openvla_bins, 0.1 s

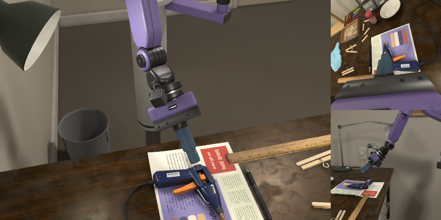R 56 94 662, 39 92 -1, -92 39 3, 0. Camera 1358, 0 -75 -66

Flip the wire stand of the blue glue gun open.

132 138 128 128 129 129 0
